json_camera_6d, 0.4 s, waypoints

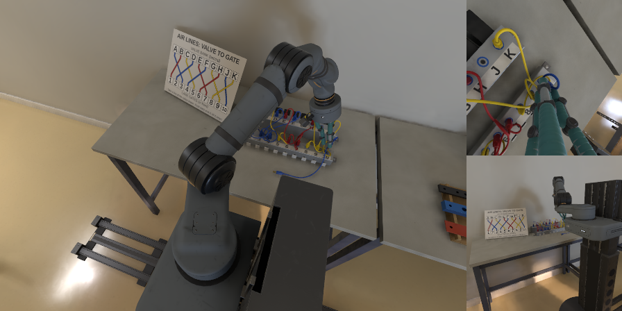R 372 -53 894, 34 66 67, 86 7 -50, 18. Base. Camera 797, 0 -57 -82
{"arm": {"position": [0.372, -0.053, 0.894], "rotation": [0.383, -0.747, 0.544, 0.861, 0.074, -0.504], "gripper": 0.018}, "base": [0.000, 0.000, 0.000]}

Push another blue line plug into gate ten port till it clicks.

{"arm": {"position": [0.373, -0.054, 0.897], "rotation": [0.603, -0.644, 0.471, 0.743, 0.240, -0.624], "gripper": 0.000}, "base": [-0.001, 0.000, 0.000]}
